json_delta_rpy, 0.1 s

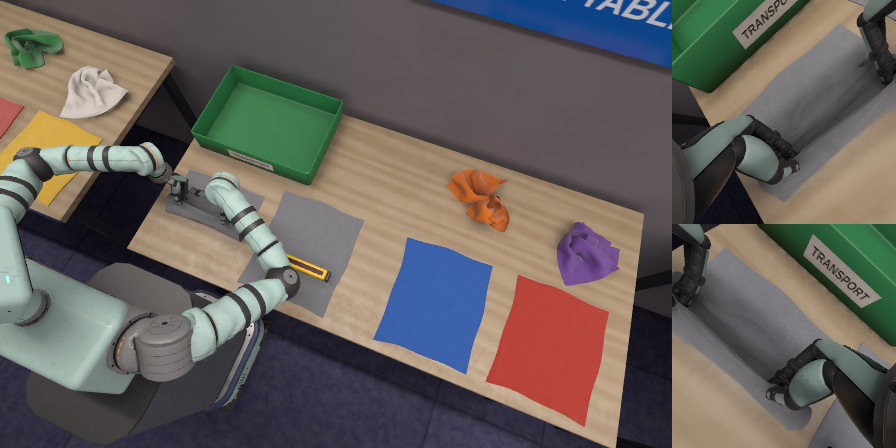R 418 -85 48, -59 14 -80, 80 0 -59, 0, tips 14 26 105, 19 38 104, 4 36 104. L 419 77 49, -59 -14 -80, -80 0 60, 0, tips 14 -31 104, 19 -43 105, 4 -41 104. Base. Camera 170 -551 1122, 32 13 -94, 38 -93 0

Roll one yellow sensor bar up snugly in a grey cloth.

{"right": {"position": {"x": -3.0, "y": 0.8, "z": -0.1}, "rotation": {"roll": 0.3, "pitch": -2.8, "yaw": -0.1}, "grip": 0.01}, "left": {"position": {"x": -3.9, "y": 0.1, "z": 0.4}, "rotation": {"roll": 0.3, "pitch": -2.5, "yaw": 0.0}}}
